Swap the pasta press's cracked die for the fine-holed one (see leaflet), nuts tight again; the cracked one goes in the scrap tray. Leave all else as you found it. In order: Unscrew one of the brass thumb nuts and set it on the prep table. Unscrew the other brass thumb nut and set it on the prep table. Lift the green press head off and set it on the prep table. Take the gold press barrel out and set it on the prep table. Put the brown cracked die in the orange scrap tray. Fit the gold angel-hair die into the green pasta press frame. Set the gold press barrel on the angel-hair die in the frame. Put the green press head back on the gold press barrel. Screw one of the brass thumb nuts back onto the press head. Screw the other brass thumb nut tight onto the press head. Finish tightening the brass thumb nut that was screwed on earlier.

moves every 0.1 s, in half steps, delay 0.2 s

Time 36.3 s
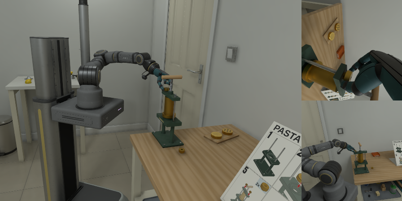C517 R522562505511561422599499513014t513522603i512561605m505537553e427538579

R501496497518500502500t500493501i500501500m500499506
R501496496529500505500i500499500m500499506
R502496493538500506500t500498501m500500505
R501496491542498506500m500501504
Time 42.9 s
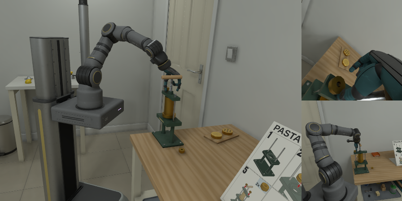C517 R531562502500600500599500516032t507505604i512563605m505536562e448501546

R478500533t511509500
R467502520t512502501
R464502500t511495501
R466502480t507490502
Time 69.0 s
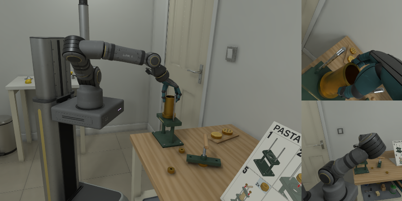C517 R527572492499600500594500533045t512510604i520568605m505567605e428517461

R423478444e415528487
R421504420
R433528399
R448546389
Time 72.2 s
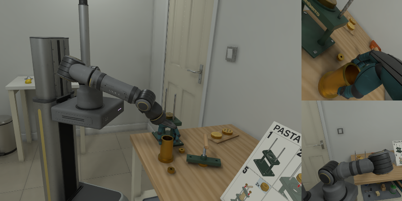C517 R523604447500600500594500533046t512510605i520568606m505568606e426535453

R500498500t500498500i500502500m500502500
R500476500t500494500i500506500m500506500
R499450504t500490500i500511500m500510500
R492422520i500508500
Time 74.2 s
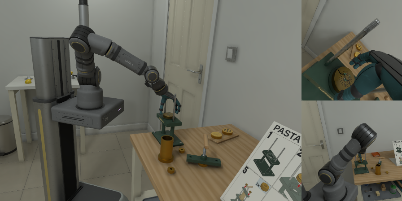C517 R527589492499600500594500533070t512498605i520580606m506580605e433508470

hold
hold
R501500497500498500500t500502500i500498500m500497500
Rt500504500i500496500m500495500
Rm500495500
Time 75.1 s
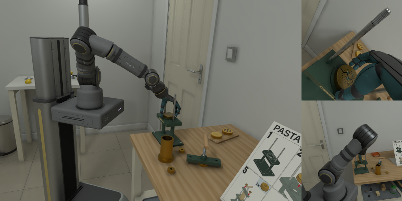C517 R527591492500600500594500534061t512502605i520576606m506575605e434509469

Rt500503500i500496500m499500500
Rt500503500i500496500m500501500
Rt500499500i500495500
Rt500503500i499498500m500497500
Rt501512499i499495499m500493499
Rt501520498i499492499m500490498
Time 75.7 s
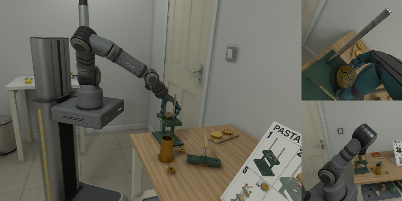C517 R527591492500600500594500533053t512505605i521569606m505572605e435508470

Rt501520498i499491499m500491498
Rt501522497i499488499m500488498
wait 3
R499478498
R497454497
R481432490500504500500
R471424483500506500500
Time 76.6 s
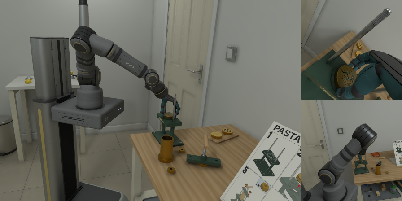C517 R527590492500600500594500533049t513507605i520568605m505569605e433508470

R502432495500508500500
R550446514500506500500
R595470536
R617488550
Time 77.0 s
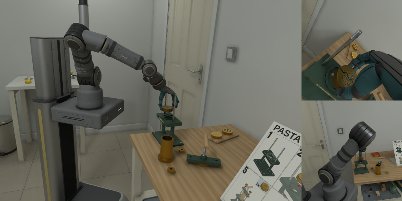C517 R524580490500600500595500530049t512507605i520568605m505569605e427506471

R622504559
R622514563
R619524566499502498500
R616534570
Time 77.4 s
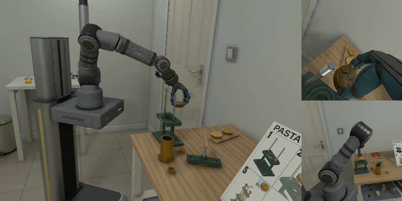C517 R540577497499600501596500529049t512507605i520568605m505569605e443506474

R610540572499504498500e613556543
R609546574499506498500e608572543
R605548575e604588542
R602548572499506498500e598596548
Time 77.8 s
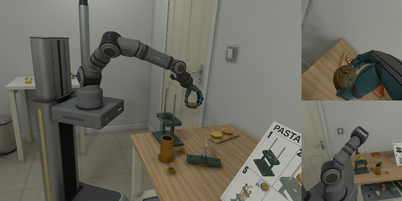C517 R559582508499600501596500528049t512507605i520568605m505569605e462513480

R588542564e582598545
R568534550499504498500e563604529
R542522528499504498500e541582513
hold
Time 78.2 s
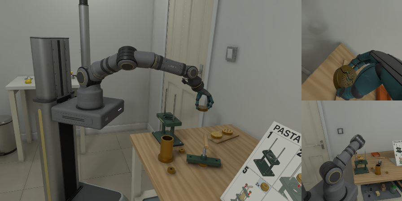C517 R576589520499600501597501526049t512507605i521568605m505569605e477528487

hold
R502498499
hold
hold
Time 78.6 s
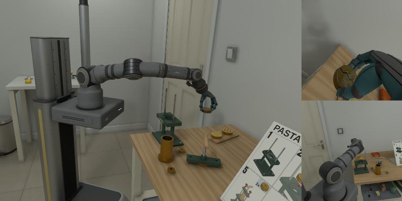C517 R581592523500600500597500524049t512507605i521568605m505569605e482538489

B500503498
B500510491
B501521481
B502533472
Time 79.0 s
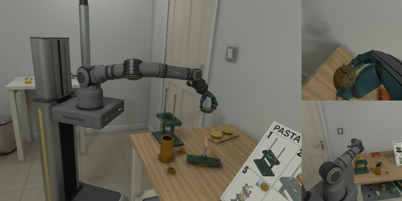C517 R581592523500600500597500524049t512507605i521568605m505569605e482538489

B503543464
B504551456
B505558450
B506563445
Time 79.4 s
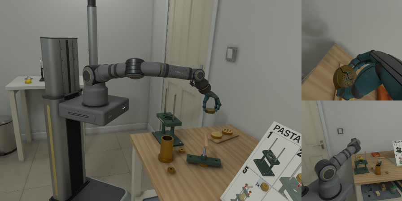C517 R586592522500600500599500515049t512507605i521568605m505569605e484538496

B506566443
B506567442
B506566443
R499498498 B506562446
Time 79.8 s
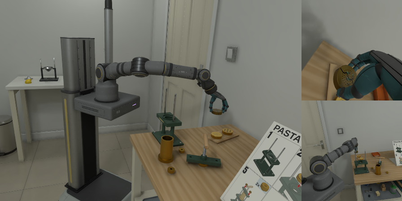C517 R595592518500600500600500498049t512507605i521568605m505569605e490538509

B505556451
B504549457
B503541465
B502531474
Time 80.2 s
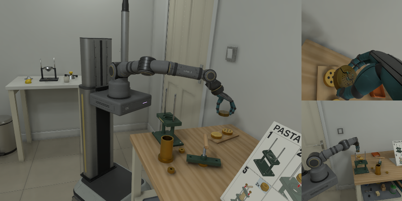C517 R603592513500600500598500481049t512507605i521568605m505569605e499538523

B501519483
B501508492
B503506494
B509513487
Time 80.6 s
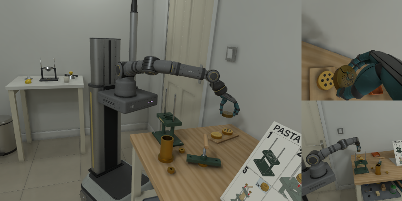C517 R606592511500600500597500476049t512507605i521568605m505569605e502538526

B516522477
B522531468
B528539460
B533545453
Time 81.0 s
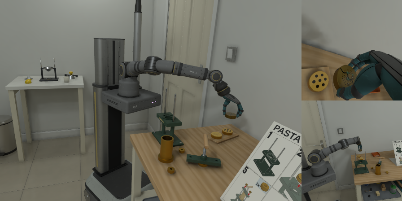C517 R610592503500600500595500470049t512507605i521568605m505569605e508538525

B537549447
B539552444
B540554442
B540554443
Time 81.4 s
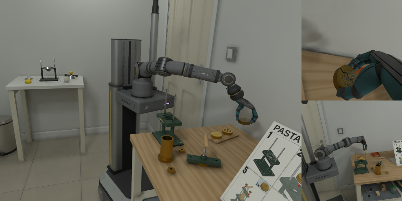C517 R620592486500600500591500458049t512507605i521568605m505569605e520538523

B538552445
B535548449
B531542454
B527536461
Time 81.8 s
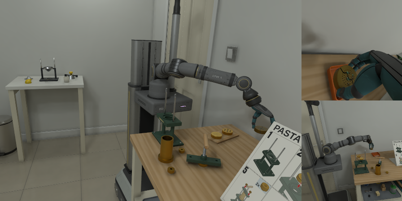C517 R629593464500600500582500443049t512507605i521568605m505569605e536538516

B521529470
B514520480
B507510489
hold
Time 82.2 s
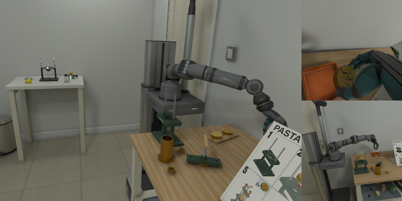C517 R633593448500600500576500435049t512507605i521568605m505569605e546538510

hold
hold
hold
hold
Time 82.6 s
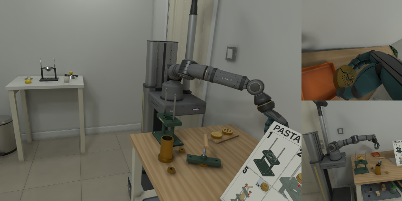C517 R632592447500600500575500434049t512507605i521568605m505569605e548538509

hold
R501514504499500498500
R505534509497500497500
R508560516494498496500
R511576519494498494500
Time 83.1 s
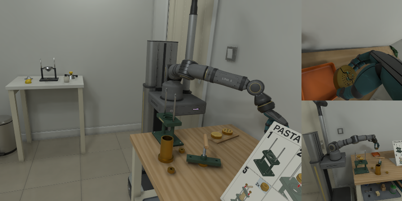C517 R633594447501600500575499434049t512507605i521568605m505569605e548538509

R511574519494498494500
R508560516495498493500
R504536511
hold
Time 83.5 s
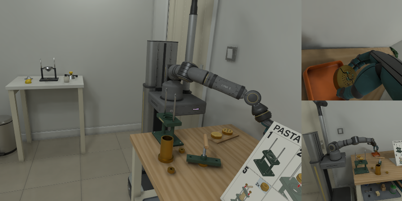C517 R634605449504600496575495435049t512507605i521568605m505569605e547541508

hold
R500498500
hold
hold
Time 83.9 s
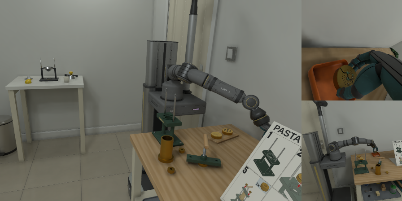C517 R635609450505600496576493435049t512507605i521568605m505569605e547542508

R499512498
R501530496498502501500
R501546496e505536496
R499550498e502542495
R497542499e497538497
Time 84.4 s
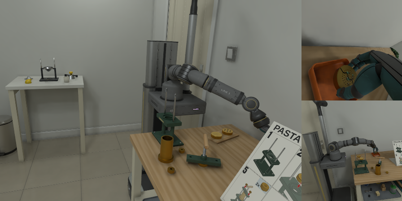C517 R635612450505600495576493435049t512507605i521568605m505569605e547544507

R498530501
R498516501
R498506501
hold
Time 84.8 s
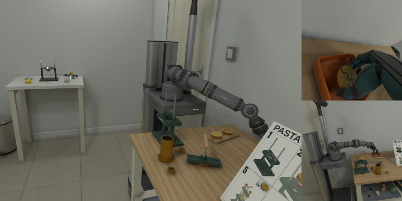C517 R635619450505600495575493434049t512507605i521568605m505569605e548550507

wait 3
R498500501499498498500t501511499i499494499m500494499
Rt500499500i500499500m500499500
Ri500501500m500501500
R500498500500500500500t500499500i500502500m500502500
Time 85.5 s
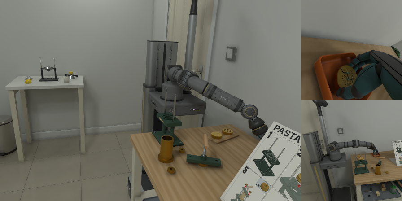C517 R635619450505600495575493435049t512507605i521568605m505569605e548550507

Rt500499500i500502500m500502500
R500494500t500498500i500503500m500503500
R499472498t500492500i500509500m500509500
R496444499t500493500m500508500e494460502
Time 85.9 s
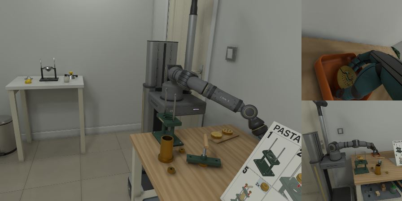C517 R635619450505600495576493435054t512504604i521571605m505571605e548550507

R484410503t500497500e478440504
R471386508i499502500e460424508
R453374512
R444370515
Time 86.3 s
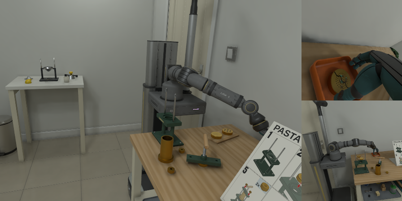C517 R635612450505600495576492435069t512498605i521579605m505580605e546546507

R436372516
R434372517
R434372517
R434372517
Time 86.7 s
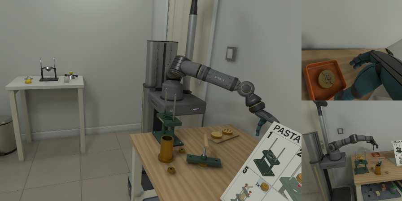C517 R627592452506600494575492435069t512498605i520580606m505580605e537533509

R434372517
R434372517
R434372517
R434372517
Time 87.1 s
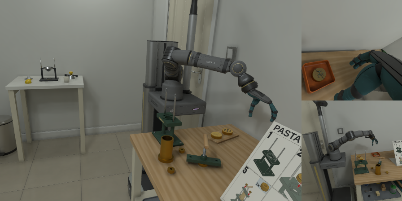C517 R616572454506600494575492435069t512498605i520580606m505580605e526523514

R434370517
R434370517e469472532
R434370517e476476529
R434376517
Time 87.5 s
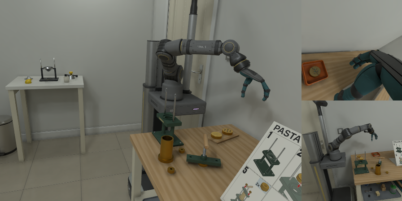C517 R606551457505600494575492435069t512498605i520580606m505580605e519517521

R443392514
R455412510
R470444506
hold
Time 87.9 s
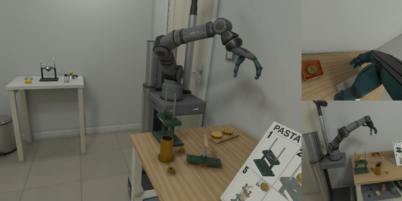C517 R596532460505600495575492435069t512498605i520580606m505580605e515513525

hold
hold
hold
hold
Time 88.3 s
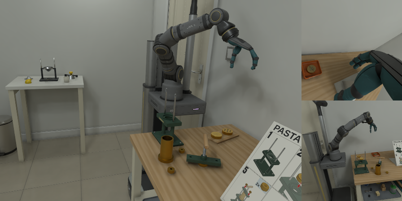C517 R592525460505600495576493435069t512498605i520580606m505580605e515511527

R498494501
R492484501499502498500
R482470504496502495500
R471452508492504494500
R461434516489504493500e478476540
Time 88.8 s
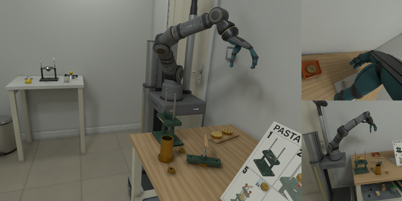C517 R591523461506600495575492435069t512498605i520580606m505580605e515511527

R453418523487504492500e476468553
R448406533482504491500e476460566
R449398541480504492500e478458576
R453394553477504495500e485456584
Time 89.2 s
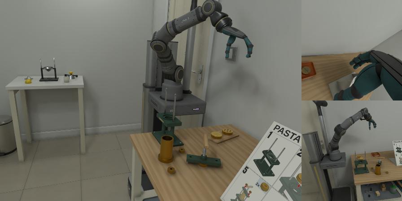C517 R585513463510599488573485434069t512498605i520580606m505580605e512508532

R462394562476504498500e496456591
R473402569477504502500e508456595
R489412572477502506500e520456595
R505426568480500509500e532458592
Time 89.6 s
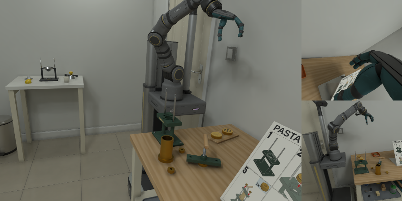C517 R578495471512596475571474435069t512498605i520580606m505580605e509501545

R522444562481498513500e548460587
R538464553484498516500e559466579
R552488539489496517500e569472565
R560510521496496518500e579476549
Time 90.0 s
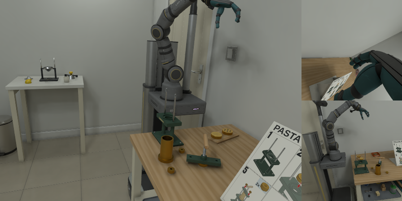C517 R578483482508593464572470438069t512498605i520580606m505580605e513494561

R564534501502496518500e583480530
R562554483508496516500e583486513
R556574466514496514500e579492496
R546586450519496510500e573496479
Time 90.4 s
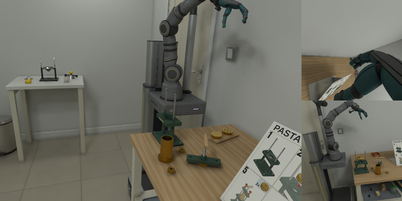C517 R588485486499592461576475440069t512498605i520580606m505580605e525490570

R536594439522498507500e564500465
R523598433524500502500
R510596433525500498500
R500592432525502493500
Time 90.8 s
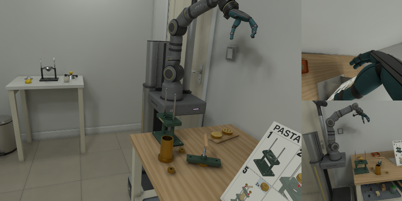C517 R595499479494595470579486440069t512498605i520580606m505580605e537489568

R490586436524502489500e518510449
R486576441521504488500e507510449
R481566447519504487500e498510452
R480556454516504486500e496510459
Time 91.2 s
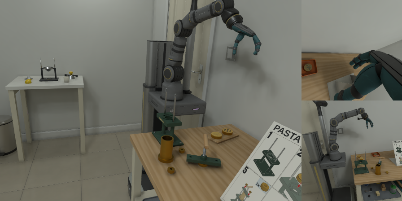C517 R596513469496599484578493438069t512498605i520580606m505580605e544490560

R480544462512504487500e495508468
R484532472509502490500e493508475
R487522481506502494500
hold
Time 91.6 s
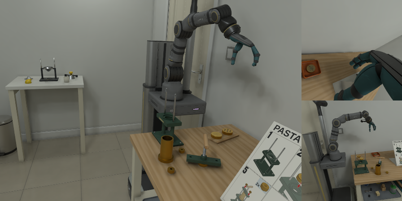C517 R593522462503600492576493436069t512498605i520580606m505580605e543491553

hold
hold
R499500498
hold
hold
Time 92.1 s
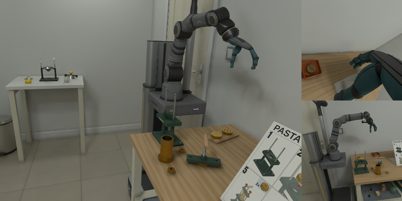C517 R592525461505600494576493435069t512498605i520580606m505580605e543492551

R500524511502492499500
R498552524502482499500
R497584541501468502500
R497606552501460502500
R498622560501454504500
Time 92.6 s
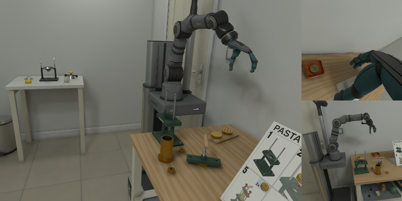C517 R592529463505600495579493439069t512498605i520580606m505580605e542492552

R498628562501452504500
R499630564501452504500
R498630562501452504500
R498630562501452504500
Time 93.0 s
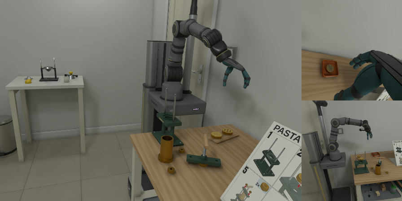C517 R592549472504600497592495461069t512498605i520580606m505580605e541491555

R498630562501452504500
R498630562501454502500
R500630561503454501500
R500630561501454504500
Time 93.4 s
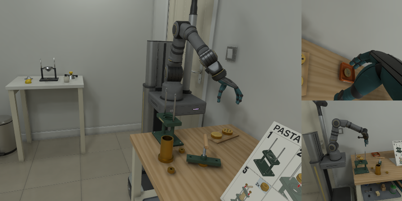C517 R592570482503600498599497487069t512498605i520580606m505580605e541492552

R502630559501452504500
R502630559501452504500
R501628557501456504500
R499612547501464502500
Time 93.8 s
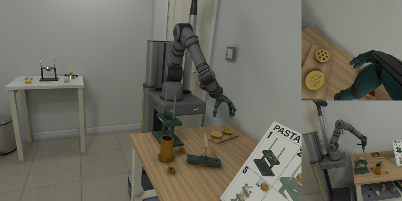C517 R592591492502600499599498513069t512498605i520580606m505580605e542495544

R499590534501476502500
R498558520500486500500
hold
hold
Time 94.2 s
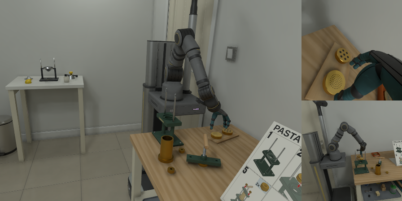C517 R592609500500600500595499531069t512498605i520580606m505580605e543502533

hold
hold
R497514497t500502500i500498500m500497500
R496528495501500502500i500499500m500499500
R496538495t501509501i500496501m500496500
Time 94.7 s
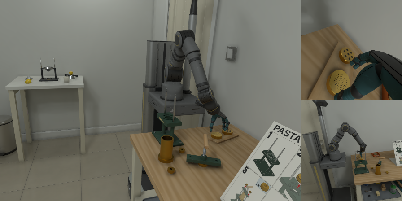C517 R592611500501600500594499533069t512498605i520580606m505580605e543503530

R497538497t500501500i501500500m500499500
R497528499t500507500i500497500m500496500
Rt500498499i500501499m500499500
Rt500502500i499500500m500498500
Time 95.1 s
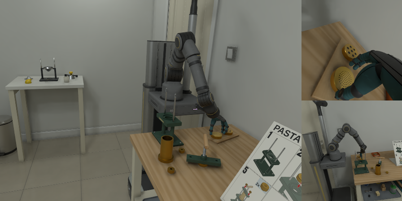C517 R592616500500600501594500533061t513504605i520577606m505577605e543506527

Rt500497500i500500499m500501500
Rt500498500i500499500
hold
Rt500504500i500495500m500495500
R499498498500498500500t500504500m500495500
Rt500504500i500495500m500495500
